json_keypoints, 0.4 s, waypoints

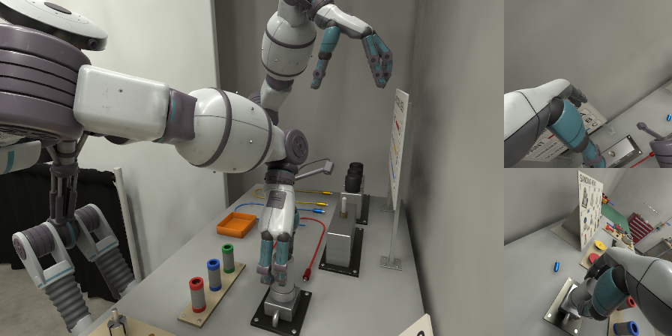R 748 -28 970, 1 2 -100, 12 -99 -2, 47, tips 23 24 153, 30 90 154, 6 92 155. L 819 204 1333, 0 0 -100, -100 0 0, 119, tips 22 14 152, 30 -130 154, 6 -130 154. Base. Camera 940 -489 1334, -46 84 -29, 88 47 -4
{"right": {"points": [747.6, -29.6, 1090.4, 744.3, 5.7, 971.0, 752.1, -60.8, 969.9], "thumb": [23.0, 23.7, 153.3], "index": [30.5, 90.1, 154.2], "middle": [5.8, 91.9, 154.7]}, "left": {"points": [819.2, 203.7, 1453.0, 749.5, 204.3, 1333.2, 888.5, 204.1, 1332.9], "thumb": [21.5, 13.6, 151.9], "index": [29.9, -129.6, 153.6], "middle": [5.8, -130.1, 154.5]}, "base": [0.0, 0.0, 0.000]}

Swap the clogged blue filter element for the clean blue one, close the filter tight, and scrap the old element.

{"right": {"points": [749.1, -29.0, 1092.3, 772.1, -5.6, 972.4, 726.8, -51.4, 972.1], "thumb": [24.0, 26.7, 153.3], "index": [30.5, 90.0, 154.2], "middle": [5.8, 92.5, 154.6]}, "left": {"points": [818.9, 203.6, 1453.1, 749.2, 204.1, 1333.2, 888.2, 203.8, 1333.0]}, "base": [-0.2, 0.1, 0.000]}
